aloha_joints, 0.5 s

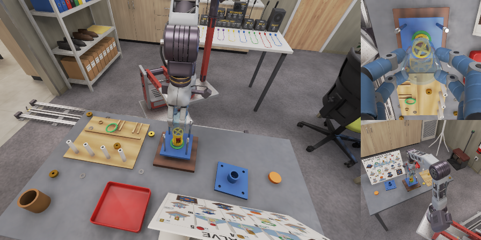R joints 29 9 106 0 66 6, 718 -225 1015, 0 0 -100, 82 -57 0, 39, tips 19 -27 146, 18 27 146, -18 28 146, -18 -27 146. Torso joints 291. Base. Camera 1062 -397 1422, -60 31 -73, 43 90 4
[0.508, 0.152, 1.845, 0.000, 1.148, 0.097, 0.31, 0.019, -0.027, 0.146, 0.018, 0.027, 0.146, -0.018, 0.028, 0.146, -0.018, -0.027, 0.146, 0.291, 0.000, 0.000, 0.000]

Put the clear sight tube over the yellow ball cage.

[0.508, 0.160, 1.864, 0.000, 1.120, 0.097, 0.19, 0.018, -0.018, 0.144, 0.018, 0.013, 0.142, -0.018, 0.012, 0.142, -0.018, -0.012, 0.142, 0.291, 0.000, 0.000, 0.000]
